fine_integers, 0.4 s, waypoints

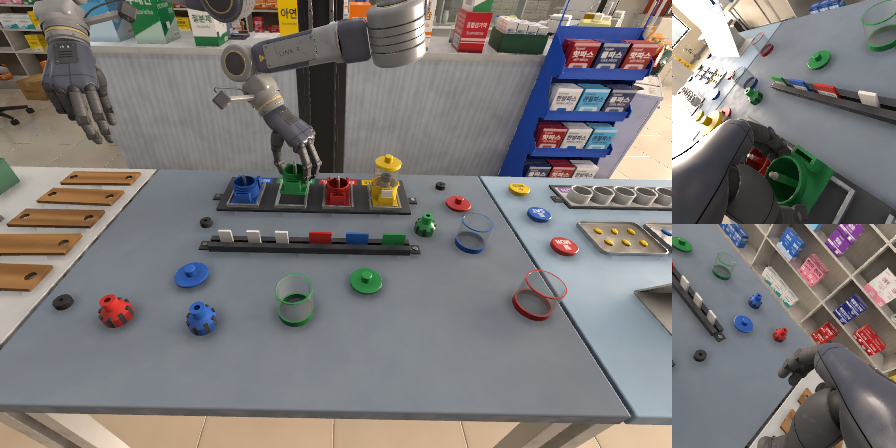R 415 -388 202, 0 0 -100, 95 33 0, 67, tips 15 6 125, 24 88 125, 6 88 125, -10 40 66, -21 39 60. L 371 -49 83, 0 1 -100, -48 -88 -1, 51, tips 15 -14 124, 24 -80 126, 6 -80 126, -10 -43 56, -22 -42 51. Base. Camera 982 36 445, -77 1 -64, 0 100 2
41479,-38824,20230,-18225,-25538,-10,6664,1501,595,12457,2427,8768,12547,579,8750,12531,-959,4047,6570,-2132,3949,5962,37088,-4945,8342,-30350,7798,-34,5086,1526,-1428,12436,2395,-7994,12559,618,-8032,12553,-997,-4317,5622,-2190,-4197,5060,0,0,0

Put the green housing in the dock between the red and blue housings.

41493,-38832,20238,-18227,-25538,-12,6696,1507,626,12455,2427,8724,12546,576,8723,12534,-961,4050,6522,-2076,3956,5899,35456,-6367,5733,-30583,6855,6,3627,1713,-3670,12031,2273,-6807,12430,609,-6838,12313,-1007,-4339,5619,-2141,-4156,5077,-22,11,-2
